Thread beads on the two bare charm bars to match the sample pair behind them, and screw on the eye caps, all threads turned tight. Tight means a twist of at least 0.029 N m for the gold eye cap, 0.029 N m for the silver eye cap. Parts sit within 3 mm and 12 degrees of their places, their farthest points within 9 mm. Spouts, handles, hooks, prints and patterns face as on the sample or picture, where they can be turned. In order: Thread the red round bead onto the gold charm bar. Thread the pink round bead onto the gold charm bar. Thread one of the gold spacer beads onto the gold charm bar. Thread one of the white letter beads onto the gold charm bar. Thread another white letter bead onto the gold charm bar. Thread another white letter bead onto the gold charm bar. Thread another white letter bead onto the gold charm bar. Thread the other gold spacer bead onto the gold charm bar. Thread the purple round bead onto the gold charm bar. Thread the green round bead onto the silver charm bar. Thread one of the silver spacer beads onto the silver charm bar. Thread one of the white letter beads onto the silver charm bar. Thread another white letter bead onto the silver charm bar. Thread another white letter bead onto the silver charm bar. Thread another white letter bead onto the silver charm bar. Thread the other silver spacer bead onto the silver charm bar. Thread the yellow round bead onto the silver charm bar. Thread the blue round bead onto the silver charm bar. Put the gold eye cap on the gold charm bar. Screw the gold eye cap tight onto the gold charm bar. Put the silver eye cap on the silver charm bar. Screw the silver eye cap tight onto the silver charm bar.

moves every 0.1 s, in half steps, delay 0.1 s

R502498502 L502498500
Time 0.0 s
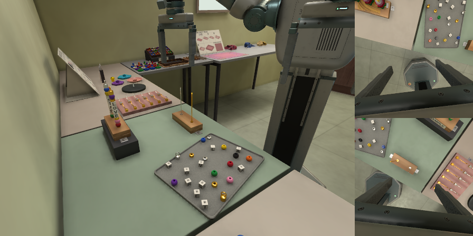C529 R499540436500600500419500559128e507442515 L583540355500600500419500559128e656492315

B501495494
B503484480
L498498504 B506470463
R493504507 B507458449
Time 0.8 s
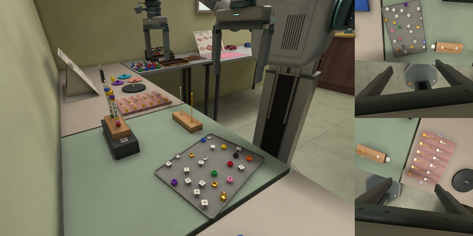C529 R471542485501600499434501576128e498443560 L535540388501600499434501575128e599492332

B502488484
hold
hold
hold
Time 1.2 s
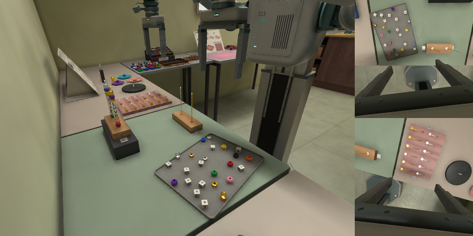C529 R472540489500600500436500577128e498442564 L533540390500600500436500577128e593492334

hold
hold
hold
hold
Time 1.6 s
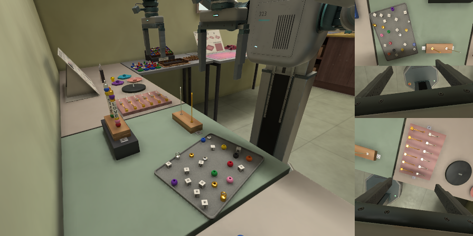C529 R470541491500600500437500577128e498443565 L532540392500600500436500577128e592492334

hold
hold
hold
hold
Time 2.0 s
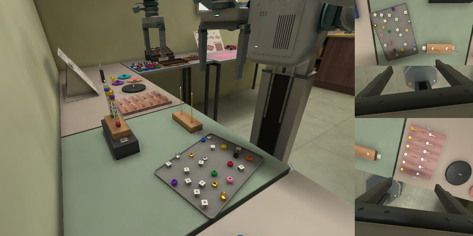C529 R471540490500600500437500577128e498442565 L532540391500600500436500577128e592492334

hold
L506518481500504500460e517492490
L510540461500510500460e532496480
L513564436500520500460
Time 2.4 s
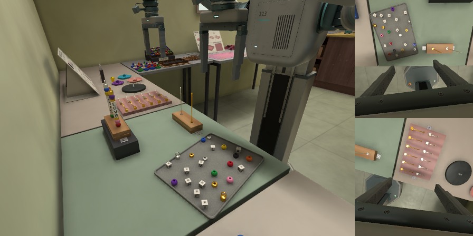C529 R470541490500600500437500577128e498443565 L533544387500600500439501579075e595491333

L516582422500530502460
L519592415500540502460
L519596414500546500479
L517598414500548500500
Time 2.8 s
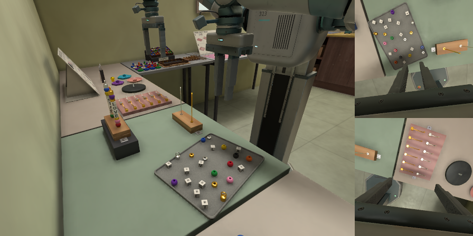C529 R470541490500600500437500577128e498442565 L535558374500600500456500590027e605500327

L517600416500548500500
L516604420498548502500
L516604426498546502500
L514602440498538500500
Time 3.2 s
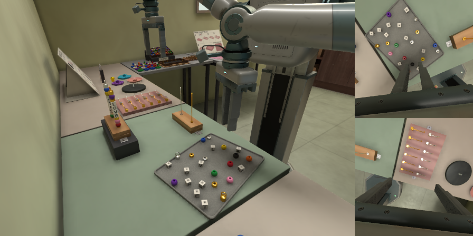C529 R470541490500600500437500577128e498443565 L537577360500600500484500599027e614511324

L511592455500530500500
L507572471
L504550485498508502500
L502526496
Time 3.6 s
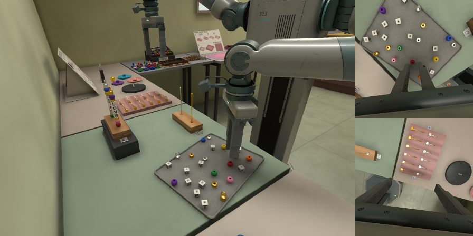C529 R470541490500600500437500577128e498443565 L538590354500600500497500600027e618517323

hold
L502500500500500500500
hold
hold
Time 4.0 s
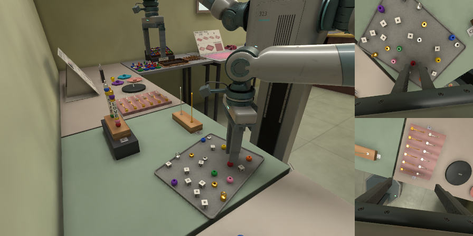C529 R470541490500600500437500577128e498443565 L538592354500600500498500600027e618518324

L500510500
L500522498
L500532498
L502532498
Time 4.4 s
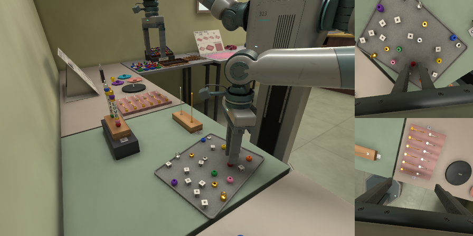C529 R470541490500600500437500577128e498443565 L538596354500600500497500600027e617520324

L502528498
L502520500
hold
hold
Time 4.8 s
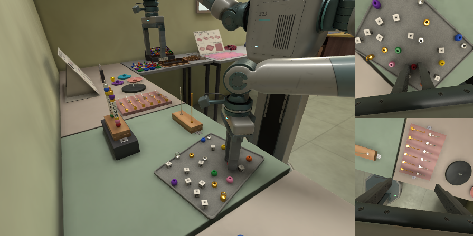C529 R470541490500600500437500577128e498443565 L538599353500600500498500600027e617522324

L502500500
L502500500500500502487
hold
hold
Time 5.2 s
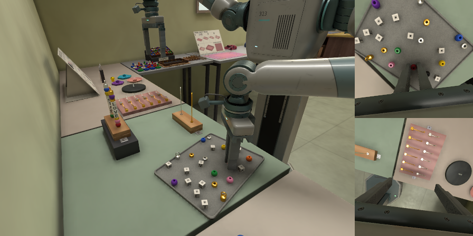C529 R470541490500600500437500577128e498443565 L538600353499600500498500600017e618522324

L502498500500500500500
L502494500
L502476500
L500454504
L494428519500494500500
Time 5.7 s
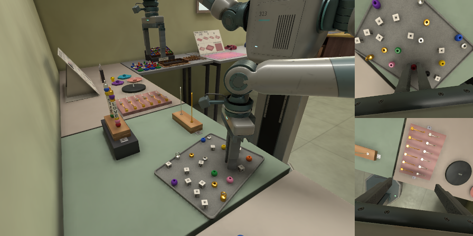C529 R470541490500600500437500577128e498443565 L538598353500600500497500600017e618521324

L486412540500488500500e466452504
L475408563500482500500
L466414580500478500500
L462424593502474498500
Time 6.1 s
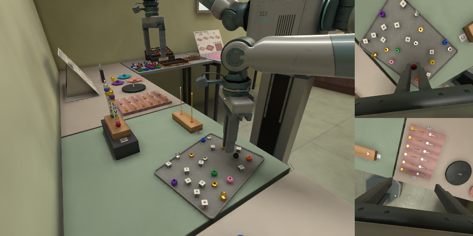C529 R471540490500600500437500577128e498442565 L535583361499600500490500600017e611513325

L458432599502472498500
L457438603500470500500
L457442605500470500500
L457442605500470502500
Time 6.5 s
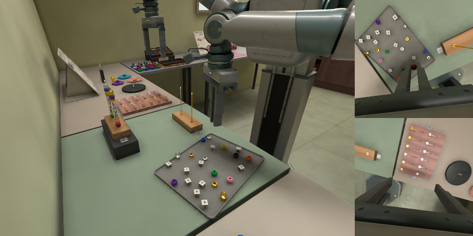C529 R470541490500600500437500577128e498442565 L526570380500600500471500596017e596508332

L457442605502470500500
L457444605500472500500
L457446603500474500500
L460456597500480502500
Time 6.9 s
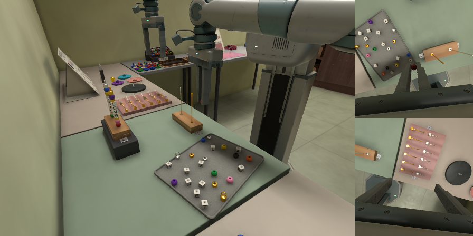C529 R470541490500600500437500577128e498442565 L519562396501600500456500590017e581502343

L467468584502484502500
L478490561
L488506536
L496512515500498500500
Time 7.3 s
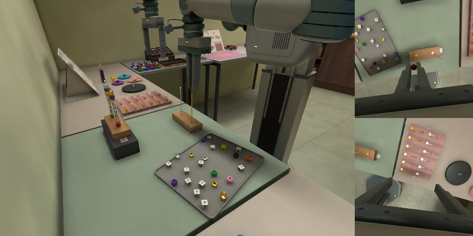C529 R470541490500600500437500577128e498442565 L513558410500600500449500586017e572500351

hold
hold
L502498502500500502500
hold
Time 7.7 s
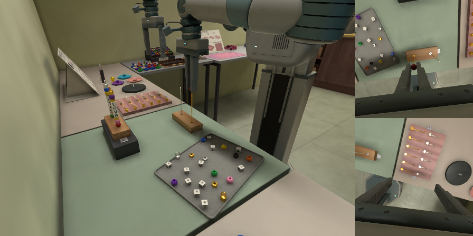C529 R470541490500600500437500577128e498442565 L512559411500600500448500585017e572501351

hold
L504504498
L504508498
L504512498
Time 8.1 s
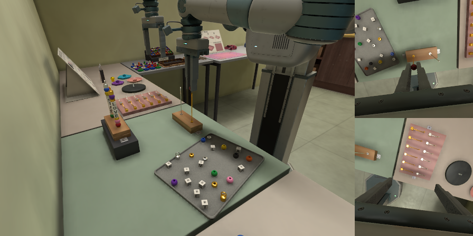C529 R470541490500600500437500577128e498442565 L512559411500600500448500585017e572501351

L502514500
L502514500
L502512500
L504508500
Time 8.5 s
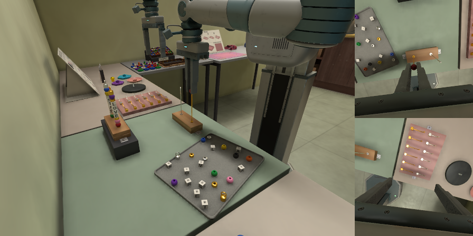C529 R470541490500600500437500577128e498442565 L512562411500600500448500585017e572503351

hold
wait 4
L504496500
hold
hold
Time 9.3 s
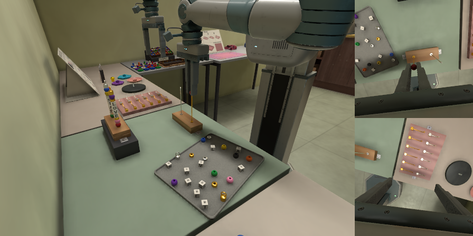C529 R470541490500600500437500577128e498442565 L512563411500600500448500585017e572503351

L504496500
hold
hold
hold
L504520500
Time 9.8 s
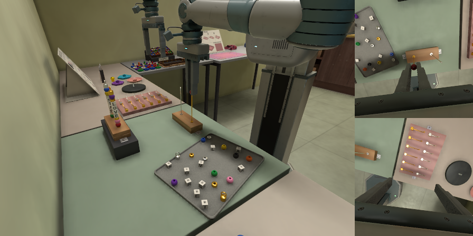C529 R470541490500600500437500577128e498442565 L512563411500600500448500585017e572503351

L504546500
L504578500
L504596500
L504602500
